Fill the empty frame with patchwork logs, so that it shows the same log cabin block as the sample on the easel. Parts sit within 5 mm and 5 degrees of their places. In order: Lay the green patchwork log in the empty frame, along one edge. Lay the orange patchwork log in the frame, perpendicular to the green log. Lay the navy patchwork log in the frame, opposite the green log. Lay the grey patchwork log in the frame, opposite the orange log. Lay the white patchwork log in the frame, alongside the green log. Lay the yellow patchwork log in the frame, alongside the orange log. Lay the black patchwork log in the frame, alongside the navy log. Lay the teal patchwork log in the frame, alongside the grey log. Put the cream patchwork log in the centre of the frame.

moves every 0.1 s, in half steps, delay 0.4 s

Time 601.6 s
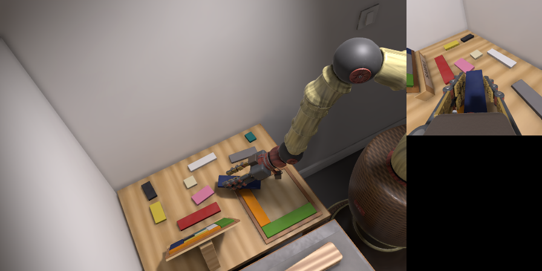C552 R490799415422562500508510599048e576656410

R541502497501474502500
R526498500501484502500
R508496501501492502500
hold
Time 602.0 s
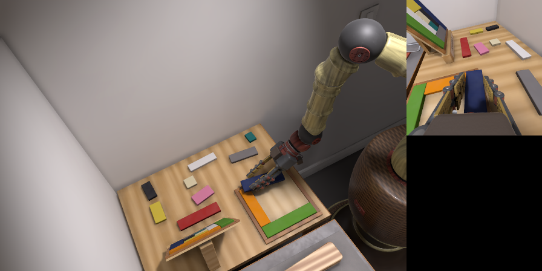C552 R511800412427562471471511595048e581655425

hold
hold
hold
hold
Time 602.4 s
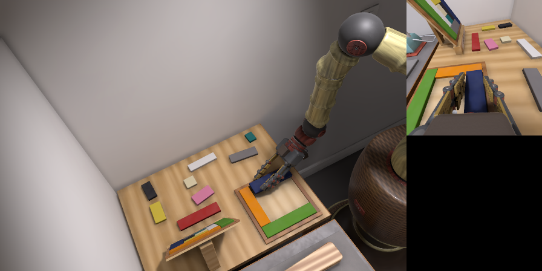C552 R517801412431561461458511590048e582656431

R502500499
R502502499503500500500
R502502499
R502500499502500499500
R502502499
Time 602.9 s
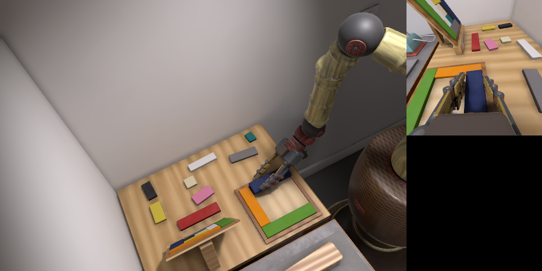C552 R517801412431561461458510590048e582656431

R502506499
R500506497
R497502497
R499504498
